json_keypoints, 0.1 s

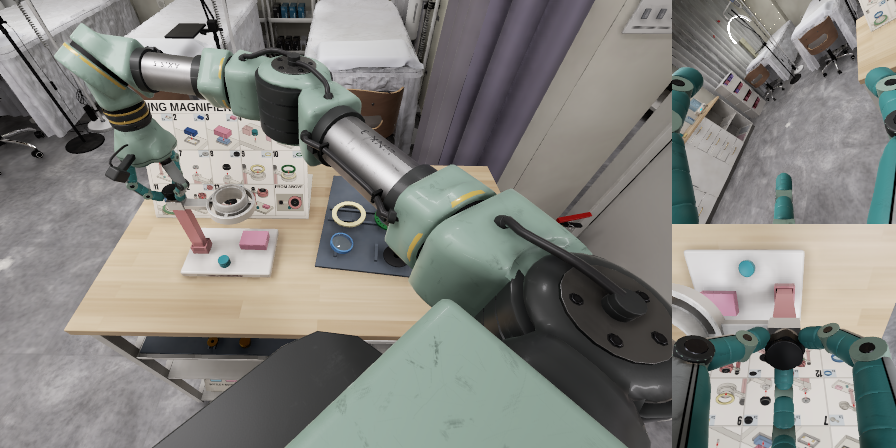R 630 -83 1014, 0 0 -100, 94 33 0, 29, tips 0 -22 145, 19 12 145, -20 12 145. L 259 476 1121, 96 -27 -10, -28 -94 -19, 142, tips 0 79 147, 68 -40 147, -68 -40 147. Base. Head -40 49. Camera 84 -48 1420, 50 -42 -75, -64 -77 0
{"right": {"points": [629.9, -82.6, 1134.0, 606.5, -91.0, 1014.1, 653.0, -74.9, 1014.0], "thumb": [0.0, -22.1, 144.7], "index": [19.3, 11.5, 144.8], "middle": [-20.3, 11.5, 145.1]}, "left": {"points": [143.8, 508.6, 1132.0, 235.8, 400.0, 1105.4, 281.8, 552.5, 1135.8], "thumb": [0.0, 79.4, 146.8], "index": [68.5, -39.6, 146.9], "middle": [-68.5, -39.6, 146.9]}, "base": [0.0, 0.0, 0.000], "head": [-0.697, 0.851]}

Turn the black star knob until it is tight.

{"right": {"points": [629.6, -82.7, 1133.7, 605.9, -91.2, 1013.7, 652.7, -74.9, 1013.6], "thumb": [0.0, -23.6, 144.7], "index": [20.8, 12.0, 144.9], "middle": [-21.4, 12.1, 145.2]}, "left": {"points": [143.7, 508.7, 1132.0, 238.7, 409.9, 1107.2, 278.7, 542.8, 1134.0], "thumb": [0.0, 68.0, 146.8], "index": [58.6, -33.4, 146.9], "middle": [-58.6, -33.4, 146.9]}, "base": [-0.1, 0.0, 0.000]}
